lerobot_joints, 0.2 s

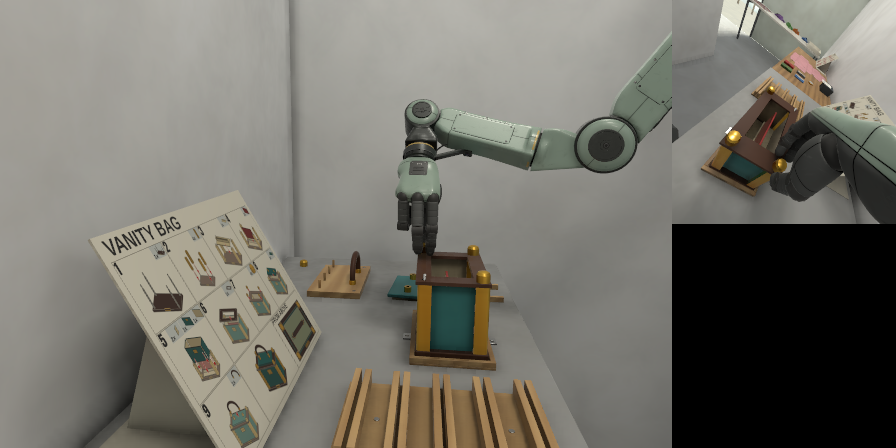R joints -1 28 76 38 -106 -88, 608 130 156, 0 -1 -100, -17 99 -1, 27, tips 20 33 148, 31 79 150, 8 80 150, -13 48 79. Torso joints 784. Base. Camera 389 1086 373, 38 -91 -18, -92 -39 -1
{"j1.pos": -1.3, "j2.pos": 28.5, "j3.pos": 75.8, "j4.pos": 38.0, "j5.pos": -106.2, "j6.pos": -88.0, "grip.pos": 24, "thumb_x.pos": 19.7, "thumb_y.pos": 32.8, "thumb_z.pos": 148.5, "index_x.pos": 30.7, "index_y.pos": 79.2, "index_z.pos": 150.2, "middle_x.pos": 8.3, "middle_y.pos": 79.5, "middle_z.pos": 149.6, "ring_x.pos": -13.4, "ring_y.pos": 48.3, "ring_z.pos": 79.3, "t1.pos": 783.7, "forward.pos": 0.0, "left.pos": 0.0, "turn_left.pos": 0.0}

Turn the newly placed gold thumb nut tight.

{"j1.pos": -1.3, "j2.pos": 28.6, "j3.pos": 75.6, "j4.pos": 37.9, "j5.pos": -106.1, "j6.pos": -87.7, "grip.pos": 24, "thumb_x.pos": 19.9, "thumb_y.pos": 32.8, "thumb_z.pos": 148.5, "index_x.pos": 30.7, "index_y.pos": 79.0, "index_z.pos": 149.4, "middle_x.pos": 8.3, "middle_y.pos": 79.7, "middle_z.pos": 149.7, "ring_x.pos": -13.4, "ring_y.pos": 48.2, "ring_z.pos": 79.4, "t1.pos": 783.7, "forward.pos": 0.0, "left.pos": 0.0, "turn_left.pos": 0.0}
